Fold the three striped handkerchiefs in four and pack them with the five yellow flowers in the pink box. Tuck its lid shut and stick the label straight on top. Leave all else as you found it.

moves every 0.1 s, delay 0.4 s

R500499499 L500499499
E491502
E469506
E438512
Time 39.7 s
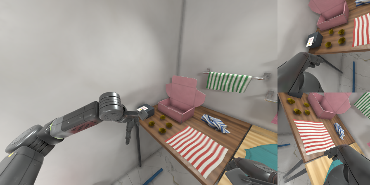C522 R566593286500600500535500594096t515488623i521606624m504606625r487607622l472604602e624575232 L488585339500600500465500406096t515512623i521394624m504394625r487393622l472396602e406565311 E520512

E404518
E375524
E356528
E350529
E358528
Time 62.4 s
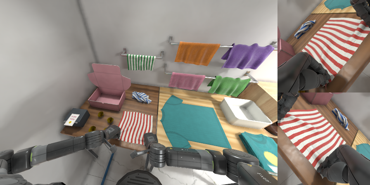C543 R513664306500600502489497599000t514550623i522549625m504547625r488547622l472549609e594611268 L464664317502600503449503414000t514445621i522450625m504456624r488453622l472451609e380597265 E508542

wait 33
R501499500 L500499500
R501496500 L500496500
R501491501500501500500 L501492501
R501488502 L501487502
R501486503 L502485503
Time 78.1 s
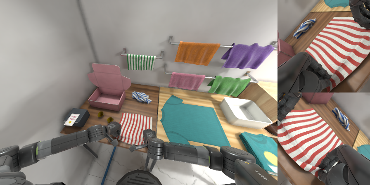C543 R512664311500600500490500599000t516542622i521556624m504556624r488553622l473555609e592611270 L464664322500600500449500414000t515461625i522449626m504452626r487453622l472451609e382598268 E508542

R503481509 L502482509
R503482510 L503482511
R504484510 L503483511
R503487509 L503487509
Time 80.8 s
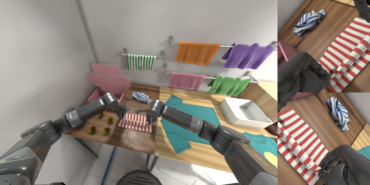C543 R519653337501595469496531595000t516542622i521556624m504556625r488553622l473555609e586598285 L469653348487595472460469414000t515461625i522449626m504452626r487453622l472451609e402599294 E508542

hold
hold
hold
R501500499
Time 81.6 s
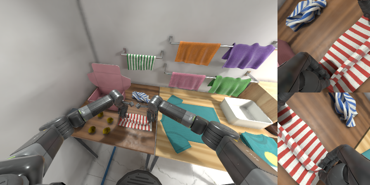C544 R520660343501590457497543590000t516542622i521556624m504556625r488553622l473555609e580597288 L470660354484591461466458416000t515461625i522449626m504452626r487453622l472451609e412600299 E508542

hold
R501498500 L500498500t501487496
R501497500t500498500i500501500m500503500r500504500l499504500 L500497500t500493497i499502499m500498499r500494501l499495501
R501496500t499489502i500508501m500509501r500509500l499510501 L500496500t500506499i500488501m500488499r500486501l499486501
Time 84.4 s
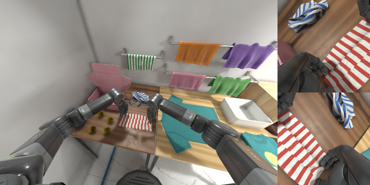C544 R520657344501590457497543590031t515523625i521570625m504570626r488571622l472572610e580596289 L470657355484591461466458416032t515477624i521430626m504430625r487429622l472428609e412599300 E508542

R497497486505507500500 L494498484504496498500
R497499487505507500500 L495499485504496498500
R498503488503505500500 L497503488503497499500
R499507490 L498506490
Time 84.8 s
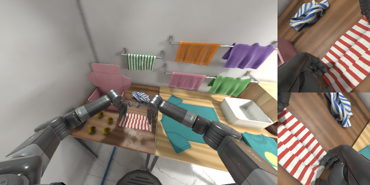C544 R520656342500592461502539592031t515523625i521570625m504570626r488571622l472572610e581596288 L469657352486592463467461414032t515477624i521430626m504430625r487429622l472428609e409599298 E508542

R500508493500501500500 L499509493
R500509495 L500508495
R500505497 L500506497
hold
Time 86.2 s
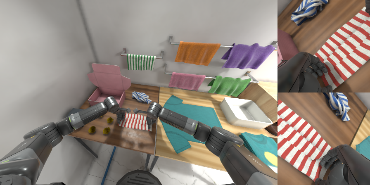C543 R518660336497594466510534593031t515523625i521570625m504570626r488571622l472572610e583601284 L467661346489594467471465411032t515477624i521430626m504430625r487429622l472428609e402601291 E508542

hold
R501500499 L500499499
hold
hold
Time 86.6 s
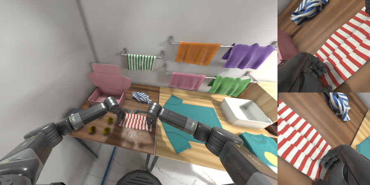C543 R518661336497594466510534593031t515523625i521570625m504570626r488571622l472572610e583601284 L467661346489594467471465411032t515477624i521430626m504430625r487429622l472428609e402601291 E508542

R500499500 L501499501
R501499502 L501499502
R502499504 L502499504
R502499505 L502499506
R502499506 L502499507
R502499507 L502499507
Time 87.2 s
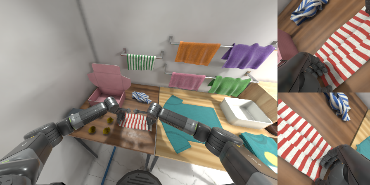C543 R518661336497594466510534593031t515523625i521570625m504570626r488571622l472572610e583601284 L467661346489594467471465411032t515477624i521430626m504430625r487429622l472428609e402601291 E508542

R503499507 L502499507
R503499507 L502498507
R503499507 L502498506
R502499506 L502498506
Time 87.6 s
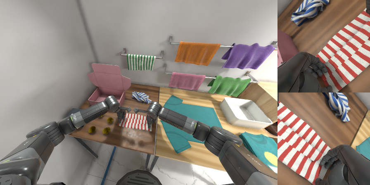C543 R519661338497594466510534593031t515523625i521570625m504570626r488571622l472572610e582601285 L467661348489594467470465411032t515477624i521430626m504430625r487429622l472428609e404601293 E508542

R502499505 L502499505
R501499503 L501499504
hold
hold
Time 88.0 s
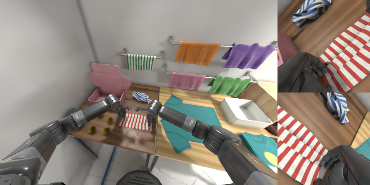C544 R520661341497594466510534593031t515523625i521570625m504570626r488571622l472572610e581600286 L468661351489594467471465411032t515477624i521430626m504430625r487429622l472428609e406601294 E508542

hold
R501499500 L500497498502500500500t500497500i500504500m500503500r500503500l500503500
R502499502 L500496498504500499500t500495500i500506500m500505500r500505500l500505500
R502499504 L500494497505500498500m500505500r500505500l500505500
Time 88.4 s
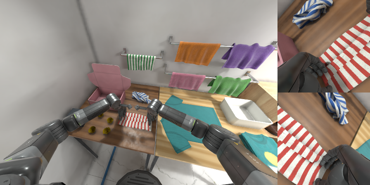C544 R520661343497594466510534593031t515523625i521570625m504570626r488571622l472572610e581600286 L468661353489594467471465411032t515477624i521430626m504430625r487429622l472428609e407601295 E508542

R502499506 L500494497507500498500t500496500m500504500r500504500
R502499507 L500493496508500498500t500497499i500503499m500501499r500507500l500506500
R502499508 L499495495508500498500t500499500i500501500m500501500r500501500l500501500
R502499508 L499496495508500497500t500499500i500502500
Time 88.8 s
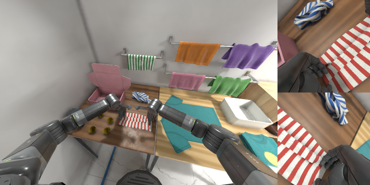C544 R520661344497594466510534593031t515523625i521570625m504570626r488571622l472572610e581600286 L468661353490595470470469410024t515473624i521434626m504433625r487433622l472431609e406601294 E508542

R503499507 L499498495509500497500t500495499i499503499m500502500
R503499507 L498500495509500497500t499500500i500499500m500501500
R502499507 L498502495509500497500i500498500
R502499507 L498503495509500497500m500499500
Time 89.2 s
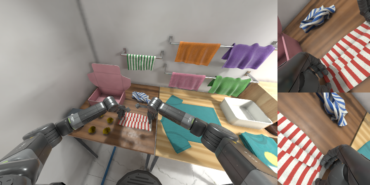C544 R521661347497594466510534593031t515523625i521570625m504570626r488571622l472572610e579599287 L468659352493598480469479407019t516470624i521437625m504436625r487438622l472435609e402601291 E508542

R502499506 L499505494508500498500
R502499505 L498505495507500498500
R502499504 L500503496505500498500
L500501497503500499500
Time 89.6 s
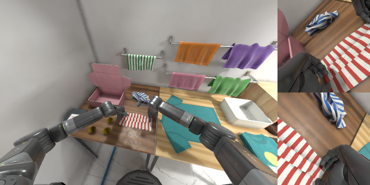C543 R522661350497594466510534593031t515523625i521570625m504570626r488571622l472572610e578598289 L467659351498600492469492405018t515470624i521437625m504437625r487436622l472434609e397602286 E508542

R501499500
hold
hold
R500497498502500500500t500506500i500495500m500494500r500495500l500495500
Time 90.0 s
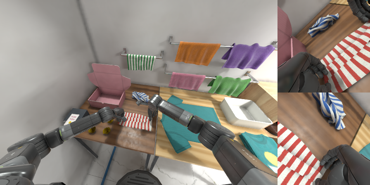C543 R522661352497594466510534593031t515523625i521570625m504570626r488571622l472572610e577598289 L467661350500600501469501405019t515470624i521436625m504436625r487436622l472434609e395604281 E508542

R500495496504500500500
R500493494506500500500t500506500i500495500r500495500l500495500
R500492492507500499500t501505499m500499499r500497500
R499493490509500499500t500501500 L501499499501500500500
R499495489509501499500e513502493
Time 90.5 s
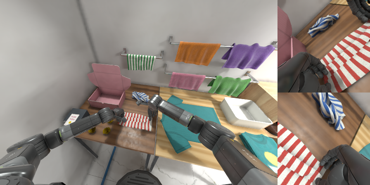C544 R522661352497594467510533594026t515526625i521567626m504567626r488568622l472570610e577598289 L467662350500600501469501405019t515470624i521436625m504436625r487436622l472434609e394604280 E508542

R499497489509500500500 L502499499
R499497489509500500500m500500501
R498501488510500499500
R498503487510500499500 L501500499
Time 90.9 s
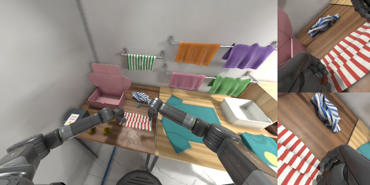C543 R522659350498597477511523597018t515531624i521564625m504564625r488564622l472566610e581599287 L467662350501600502469502405019t515470624i521436625m504436625r487436622l472434609e394604280 E508542

R498506487509500499500 L501501499
R498508487508500500500 L501502499
R498508489507500500500 L501502499
R498506491505500500500 L501502499
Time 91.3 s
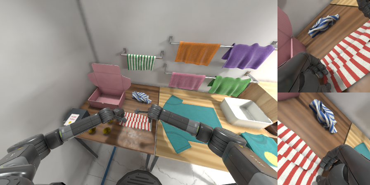C543 R521659346499600490511510599019t515530625i521564625m504564626r488564622l472566610e585601284 L467662350501600502469502405019t515470624i521436625m504436625r487436622l472434609e395604280 E508542

R499503495
hold
hold
hold
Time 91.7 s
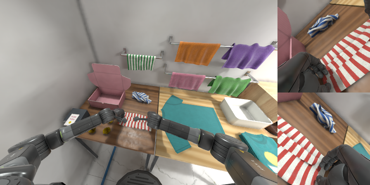C543 R520662342500600501511499599019t515530625i521564625m504564626r488564622l472566610e587604280 L467663350500600502469502405019t515470624i521436625m504436625r487436622l472434609e395605280 E508542

hold
R501500499 L501500499
hold
R501501499 L500500499
L500500499
R500501499 L500501499
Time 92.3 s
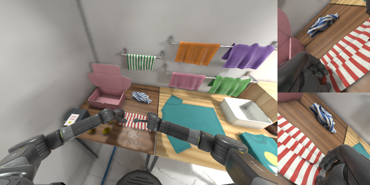C543 R519663342500600502511498599019t515530625i521564625m504564626r488564622l472566610e587605279 L467663350501600502469502405019t515470624i521436625m504436625r487436622l472434609e395605280 E508542

hold
R500501499 L501500499
L501500499
L501501499
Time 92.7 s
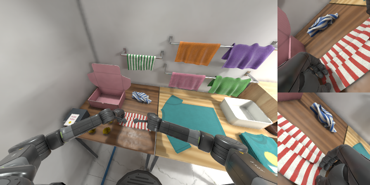C543 R520663342500600502511498599019t515530625i521564625m504564626r488564622l472566610e587606278 L467664350500600502469502405019t515470624i521436625m504436625r487436622l472434609e395605280 E508542

R501500500 L501501499
R501501500
hold
Lt501500501m500500501
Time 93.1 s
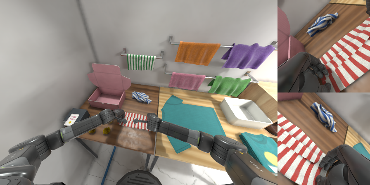C543 R519664342500600502511498599019t515530625i521564625m504564626r488564622l472566610e587606278 L467664350501600502469502405019t515470624i521436625m504436625r487436622l472434609e395605280 E508542

hold
Rm500499500
hold
Rt500498500i500502500m500502500r500503500l500502500 Lt501502500i500498500m500497500r500498500l500498500
R501501500t500491499i500508500m500509499r500508500l500508500 L501501500t501509500i500492500m500491500r500492500l500492500
R501501502t501484499i500513500m500517499r500511500l500512500 L501501502t501517499i500487500m500483500r500489500l500487500
R501500503t501476499i500516500m500523499r500516500l501513500 L502500503t501525499i500483500m500477499r500485500l501487500
R501500503t501473498i500519499m500524498r500514500l500515500 L502500502t501530498i500483500m501473498r500483500l500483499
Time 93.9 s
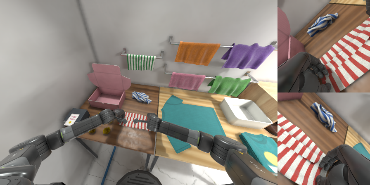C543 R519664342500600502511498599019t515530625i521564625m504563626r488564622l472566610e587606279 L467664350501600502469502405018t515470625i521436625m504436625r487436622l472434609e395605280 E508542

R501500503t500478498i500516499m500519498r500511500 L501500502t501529497i500485500m501475497r500484500l500485498
R501500503t499492500i500506500m500504501 L501500503t501521497m500491500r500489500
R501499503t499499501i500498501m500498502r500501500l500499500 L501500503m499503502
R501499503t500511502i500492501m500495502r500496500l500496500 L502499503t499493502i500504500m499506502r500503500l500503501
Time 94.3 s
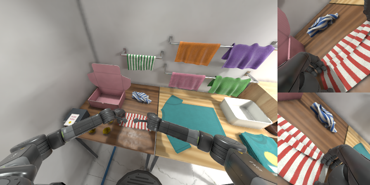C543 R519664343500600502511498599054t516511624i521579626m504583624r487579622l473580610e586606279 L467664351501600502469502405054t516488624i521421625m504416625r487422622l473419609e396605281 E508542

R502500503t500515502i500491500m500495501l500497499 L502499503t499482504i500507500m500504501r500505500l500505502
R502500503t500514501 L502500503t499479503i500508500m500503500
R502501503t500511500i500495499m500497500r500498500l499500498 L501501503t500484502r500503500
R501501503t500508500i500496500m500497500r500497500l499499499 L501501503t500498500i500493500m500502500r500495500l500496498
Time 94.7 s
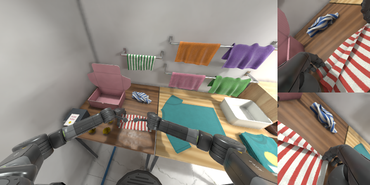C543 R520664344500600502511498599075t515499623i521587626m504593625r487586622l473586610e586606279 L468665352501600502469502405091t517512621i521409625m504404625r487408622l472407608e397606281 E508542

R501501503m500496500r500495500l500496500 L501501503i500491500l500495498
R501501504t500503500i500497500m500496500r500494500l500495500 L502501503
R501501504m500496500r500495500l500495500 L502501503t500501500
R501500503r500496500 L502500503
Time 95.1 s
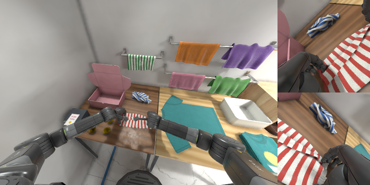C543 R520664346500600502511498599056t515512625i521578625m504588625r487582622l473583609e585605280 L468664354501600501469502405068t515496625i521417625m504407625r487413622l472411609e398606283 E508542

Ri500499500m500498500r500497500l500497500 L501500503
Rt500501500i500499500m500498500 L501500503
Rr500498500l500498500 L501500503t500497500
Ri500499500 L502500503
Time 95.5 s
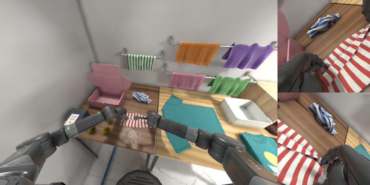C543 R520664347500600502511498599050t515514625i521575625m504583625r488575622l472577609e585605280 L469664355500600501469501405077t515500624i521409625m504408625r487408622l473409609e398606283 E508542

Rm500499500l500499500 Lt500496500
R501501500r500499500l500499500
Rm500499500
Ri500499501r500499500l500499500
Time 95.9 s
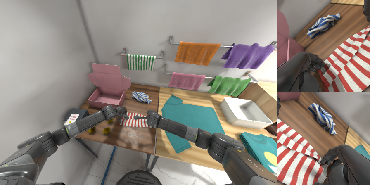C543 R520664347500600502511498599048t515514625i521574625m504581625r488573622l472575609e585605280 L469664356500600501469501405077t515500624i521408625m504408625r487408622l473409609e399606284 E508542

hold
R501499499t500506500i500497500m500498500l500499500 L500499500t500492500i500506500m500506500r500505500l500505501
R501497499t501511499i500494499m500496500r500499500l500499500 L500497500t500487500i500512500m500511500r500510500l500511501
R501494499t501512498i500494498m500496499r500498500l500498500 L500493499t500486500i500512500m500512500r500511500l499510500
R501491500t500510498i500494499m500495499r500497500l500496500 L501490499t500488500i500512500m500512500r500512500
R500489499t500507499i500495500r500496500l500496500 L501488498t500490500i500512500m500512500r500512500l499507499
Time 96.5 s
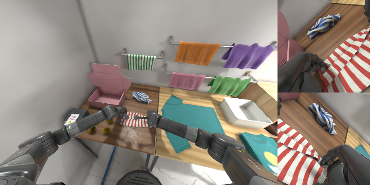C543 R520664348500600502511498599047t515514625i521573626m504580625r488571622l473573609e585605280 L469664357500600501469502405075t515498624i521409625m504408625r487408622l473409609e400606284 E508542

R500489499m500497500 L500488498t500491500i500510500m500511500r500512500l500504500
R500490498t500503500i500497500m500497500r500497500l500497500 L500489498t500493500i500505500m500505500r500506500l500505500
R501492498500499500500t500503499i500497499m500496500r500497500l500497500 L500492497500501500500t500498500i500503500m500503500r500504500l500504500
R500494497500498500500t499496502i500505501m500497501r500502500l500502500 L500495497500502500500t500501500i500501500m500501500
